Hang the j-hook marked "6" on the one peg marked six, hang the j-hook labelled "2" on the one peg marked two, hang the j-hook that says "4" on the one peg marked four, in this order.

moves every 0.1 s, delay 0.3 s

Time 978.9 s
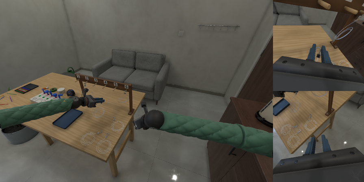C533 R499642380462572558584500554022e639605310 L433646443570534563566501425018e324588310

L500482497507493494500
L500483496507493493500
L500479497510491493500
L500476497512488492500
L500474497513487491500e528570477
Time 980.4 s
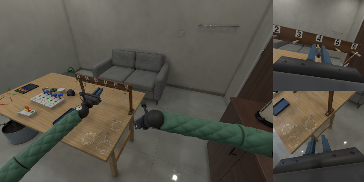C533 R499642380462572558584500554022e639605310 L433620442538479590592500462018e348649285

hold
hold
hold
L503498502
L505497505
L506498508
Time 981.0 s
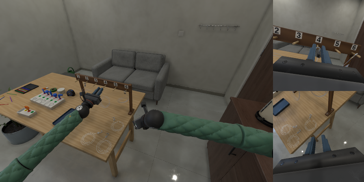C533 R498642380462572558584500554022e639605310 L433619442537478590593500462018e350651285

L505499509
L506498510
L506497510
L505498510
L505499509
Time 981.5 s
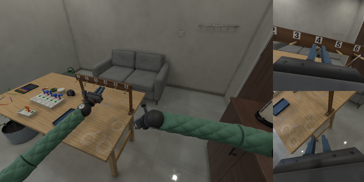C533 R498642380462572558584500554022e639605310 L436619446537478590593500462018e352651288

L504500506
L502500503
L501500500
hold
hold
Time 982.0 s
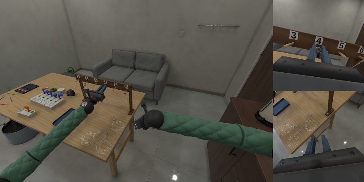C533 R498642380462572558584500554022e639605310 L438620452537478590593500462018e355652294

L501499499500500500515
hold
hold
hold
L500497498
hold
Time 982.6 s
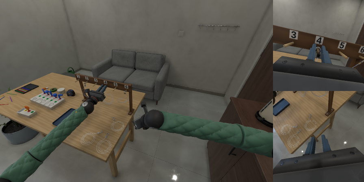C533 R498642380462572558584500554022e639605310 L438620452537478590593500462026e356652294

L500497496
L499498494499500501500
L496498488496500502500
L492497480493500503500e459457501
L490495474490500504500e451443500
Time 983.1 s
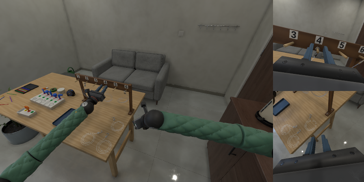C533 R498642380462572558584500554022e639605310 L438620451537478590593500462033e355652294

L489496470487500505500e452435501
L488494468486500506500e454429500
L488495466485500506500e460428498
R501499499 L488494467484500506500e466427498
L491496474488500505500
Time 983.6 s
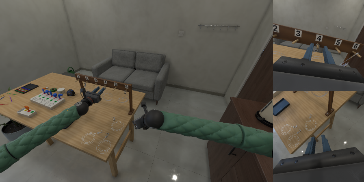C533 R498642380462572558584500554022e639605310 L433619441538493592593500462033e333627292

L495496482492500503500
L498497491
L499498497499500501500
hold
hold
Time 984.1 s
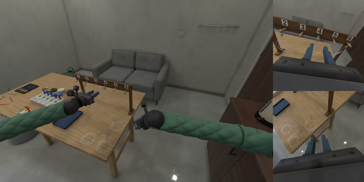C533 R499643381462572558584500554022e639606310 L428617427537519591593500462033e316592291

R501498498 L500497498
hold
hold
hold
hold
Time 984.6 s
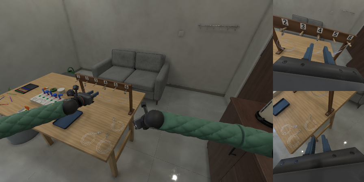C533 R499642380462572558584500555022e639605310 L428617427537519591593501462033e316591290

hold
hold
hold
hold
hold
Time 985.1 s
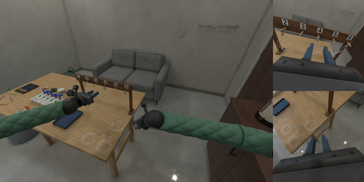C533 R499642380462572558584500554022e639605310 L428617427537519591593501462033e316591290

hold
hold
hold
hold
hold
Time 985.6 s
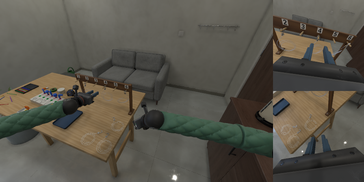C533 R499642380462572558584500554022e639605310 L428617427537519591593501462033e316591290

done
